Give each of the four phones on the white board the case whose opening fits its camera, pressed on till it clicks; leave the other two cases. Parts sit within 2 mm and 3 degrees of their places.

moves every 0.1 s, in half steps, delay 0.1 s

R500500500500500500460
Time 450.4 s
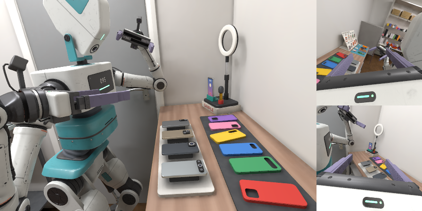C517 R468528372562513577578497438128e400589331 L482492431505518402410457487128e503549514

R508504498495500497460
R521510492486500495460
R543518484471498491500
R566528476455496485462
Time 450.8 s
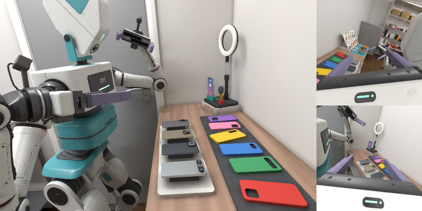C517 R471529371562517576578490438107e401588329 L482492431505518402410457487128e503549514

R583538470443494480500
R592542466437492479500
R594542465433488480500
R596540463433482482500
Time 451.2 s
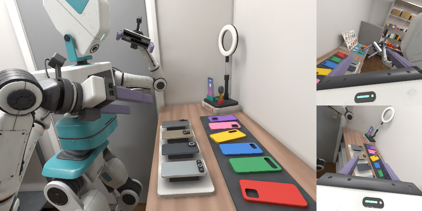C517 R489537364562541568578455456079e407576318 L482492431505518402410457487128e503549514

R593540461436480484500
R591540462436478486500e555422471
R589540462437474490500e580446491
R589540462440472491500e595462508
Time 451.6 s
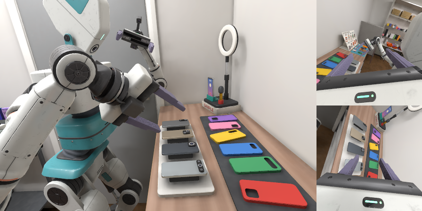C517 R510546356556564552576435498079e417557309 L482492431506518402410457487128e503549514

R589540462443468494500e603472523
R591540462441466497500e604474533
R592540464442462499500
R592542464443460503500
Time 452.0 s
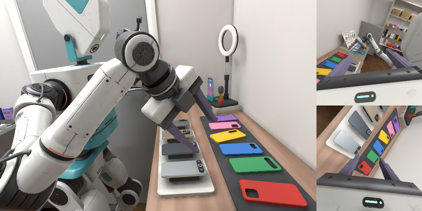C517 R529555348547582534568442545079e439550313 L482492431506518402410457487128e503549514

R591544462446458506500
R589544462448456507500
R586550465451456509500
R583556468454458512500
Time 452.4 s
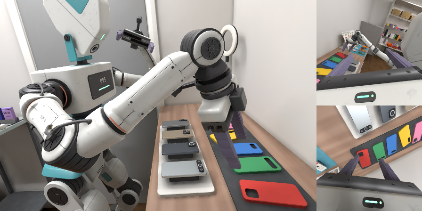C517 R549565339534593513549471582079e458541324 L482492431506518402410457487128e503549514

R573560471460464513500
R554562478471472510500
R536556487481482507500
R519542493490490503500
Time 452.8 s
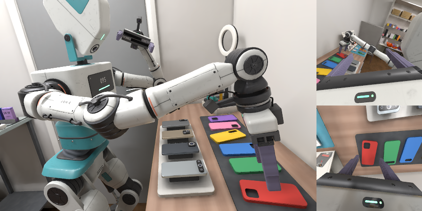C517 R562579333524597496528497596079e472533339 L482492431506518402410457487128e503549514

R508524500
hold
R501504502
R501502502
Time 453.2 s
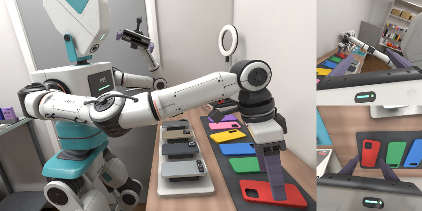C517 R563583333523597494525500597079e474533343 L482492431505518402410457487128e503549514

hold
hold
R502510499
R502522499
R500530500
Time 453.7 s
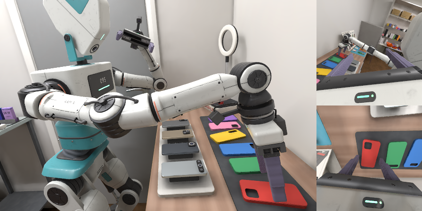C517 R564585333524597494525500597079e474534343 L482492431505518402410457487128e503549514

R500526500
R500518500
R500512500
hold
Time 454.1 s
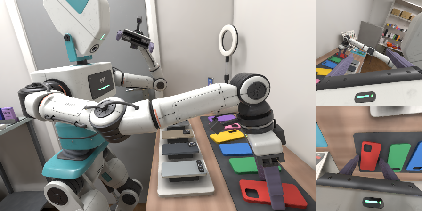C517 R564590333524597494525500597079e474537342 L482492431505518402410457487128e503549514

hold
R500500500500502500474
hold
hold
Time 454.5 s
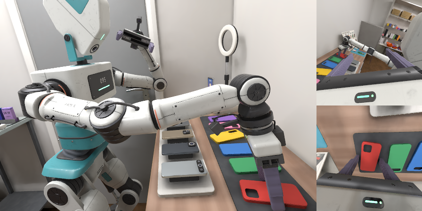C517 R564590333523597494526500597079e474537342 L482492431505518402410457487128e503549514

hold
hold
hold
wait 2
R500486500
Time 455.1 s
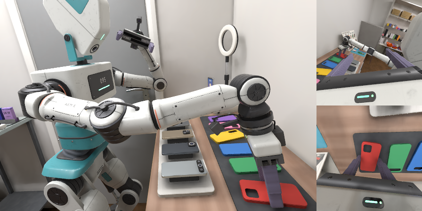C517 R564590333523597494526500597064e474537342 L482492431505518402410457487128e503549514

R498470501
R493452506502510501500
R487444512505522503500
R475450523510542506500
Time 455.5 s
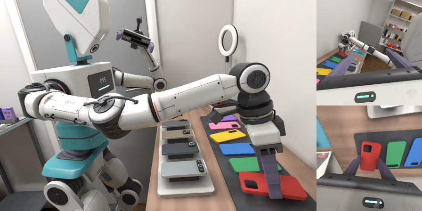C517 R563583334523597494531499595064e474534342 L482492431505518402410457487128e503549514

R463464532514560507500e499500496
R456474538515570509500e497510497
R453484541515576511500e498514501
R453490543513578509500e499512498
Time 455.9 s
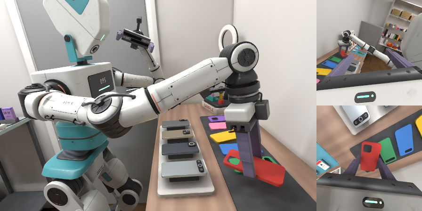C517 R555575341515599495571493570064e474533341 L482492431505518402410457487128e503549514

R453494543511576510500e494506491
R453496541509578510500e495490487
R453496543509578510500e489478480
R453496543507578511500e491470482
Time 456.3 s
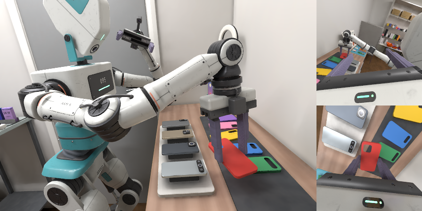C517 R544574351505600495598495518064e472534340 L482492431505518402410457487128e503549514

R453498543505578511500e492470484
R453498543503578512500e490464486 Le500500500
R453500543501578512500e491462490
R455500541499580511500e489456490
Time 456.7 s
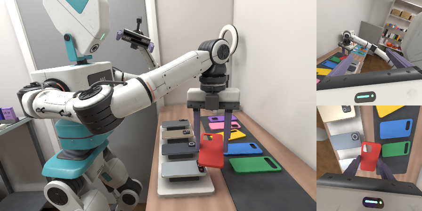C517 R534573360495600497592503460064e470527336 L482492431505518402410457487128e502549514

R455498543497580511500e490450494
R453500543495578512500e491452498
R453504541493578512500e496472501
R455504541491576513500e499488502
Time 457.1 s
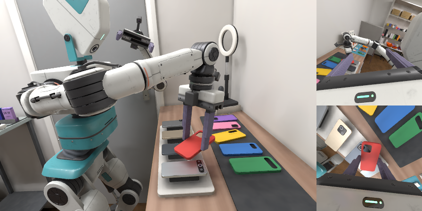C517 R524573369486599499553507415064e468517335 L482492431505518402410457487128e503549514

R456506538489572513500e499484504
R463510532488560511500e499484504
R474514526492546508500e501492504
R484520517495528505500e500504500
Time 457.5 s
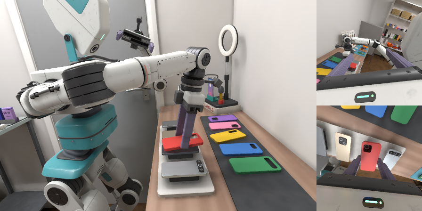C517 R515575377477597500506502400064e468514335 L482492431505518402410457487128e503549514

R494520508499512502500
R498512501500504500500
hold
R500500500
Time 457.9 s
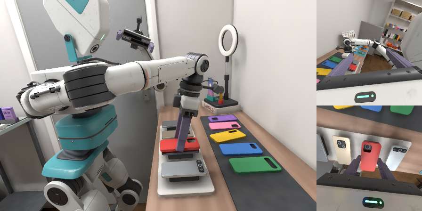C517 R513579379476597501496500400064e468515335 L482492431505518402410457487128e503549514

hold
hold
R502506501
R502510501
R502514499
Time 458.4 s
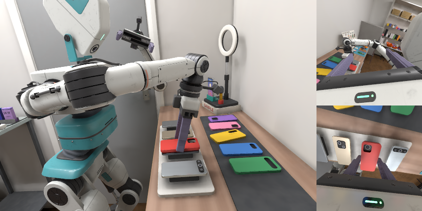C517 R514579379476597501496500400064e468515335 L482492431505518402410457487128e503549514

R500514500
R500514500
R500514500498500501500
hold
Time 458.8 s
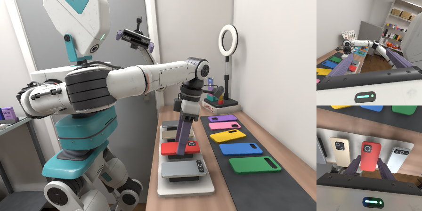C517 R514582379476597501496500400064e468517335 L482492431505518402410457487128e503549514

R500506500
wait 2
R500512500
R500516500
R500522500501500502500
R500526500
